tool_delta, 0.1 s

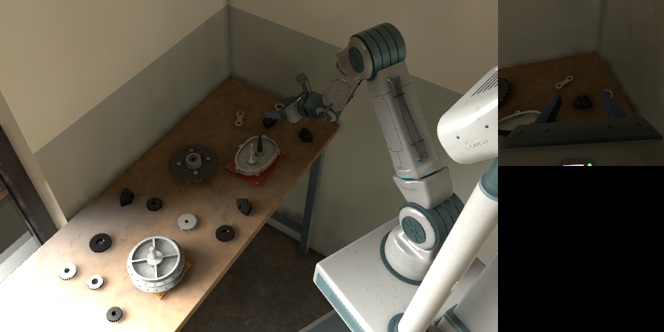R 88 1055 1135, -60 56 57, 69 0 73, 76. Camera 1150, 0 76 65, 100 0 0

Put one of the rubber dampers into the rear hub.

R484499514500500500500
